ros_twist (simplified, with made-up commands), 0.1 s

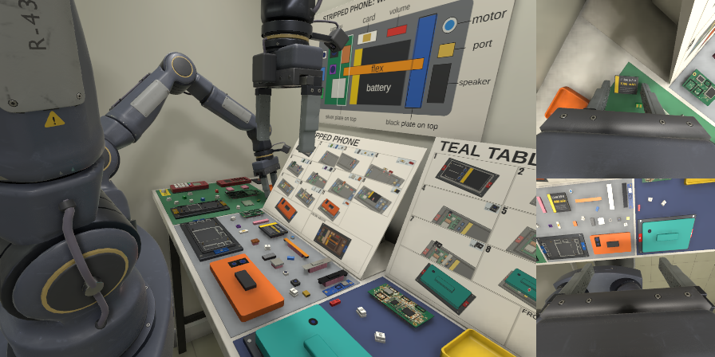R 339 -165 295, 0 0 -100, 0 -100 0, 110. L 589 273 35, 14 -22 -97, -86 -51 0, 51. Base. Camera 114 -512 348, 48 83 -28, 87 -50 3

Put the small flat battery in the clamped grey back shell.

right_twist: {linear: {x: 0.000, y: 0.000, z: 0.000}, angular: {x: 0.00, y: 0.00, z: 0.00}}
right_gripper: {position: 0.110}
left_twist: {linear: {x: -0.001, y: -0.008, z: -0.039}, angular: {x: 0.00, y: 0.00, z: 0.00}}
left_gripper: {position: 0.051}
cmd_vel: {linear: {x: 0.000, y: 0.000}, angular: {z: 0.00}}
